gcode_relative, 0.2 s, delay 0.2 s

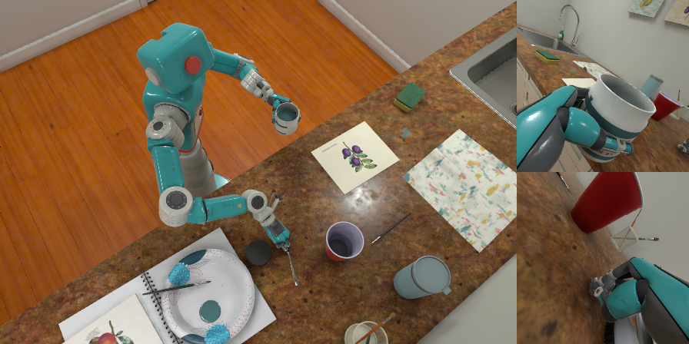R 418 -350 12, 24 -18 -96, 77 -57 30, 0, tips 14 29 53, 11 31 82, 4 29 50, -7 27 44, -15 26 40. L 368 -9 117, 32 -93 -19, -95 -32 0, 63, tips 9 8 81, 14 -69 82, 2 -67 84, -8 -68 81, -19 -69 67. Camera 391 -631 1028, -7 43 -90, 99 17 0

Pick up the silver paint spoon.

T1 G91 G1 X7.7 Y23.3 Z0.5 A-0.2 B-0.3 C-3.0 S0.0
T2 G91 G1 X0.0 Y0.0 Z0.0 A0.0 B0.0 C0.0 S51.1
